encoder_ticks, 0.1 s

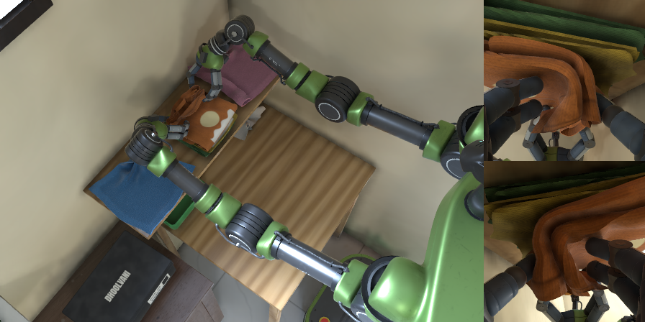R joints -1 73 37 -145 72 20, 833 -50 1221, -12 70 -70, -99 -3 13, 38, tips 0 -28 145, 12 27 146, -12 26 146. L joints 1 68 48 -145 75 25, 827 73 1222, -7 -73 -68, 99 3 -13, 38, tips 0 28 145, 12 -26 146, -12 -27 147. Torso joints 637. Base. Camera 189 541 2493, 29 -34 -90, -81 -58 -4
2037,2880,2474,403,2870,2270,38,0,-28,145,12,27,146,-12,26,146,2062,2816,2596,399,2901,2330,38,0,28,145,12,-26,146,-12,-27,147,637,0,0,2048

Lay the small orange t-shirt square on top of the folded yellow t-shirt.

2038,2899,2437,414,2838,2242,42,0,-30,145,12,30,146,-12,29,147,2061,2823,2584,399,2876,2320,41,0,29,145,12,-29,146,-12,-28,147,637,0,0,2048
